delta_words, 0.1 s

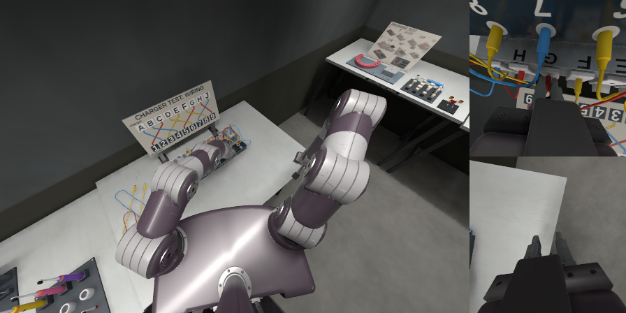R 349 725 416, 22 89 41, 88 0 -48, 32. L -116 809 613, -35 58 73, -90 0 -44, 12. Base. Camera 908, 0 85 53, 100 0 0

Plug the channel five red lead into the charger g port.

R away 1 tipaway 0 L left 1 down 10 near 2 tipnear 2 tipright 1 close 12 B500500500
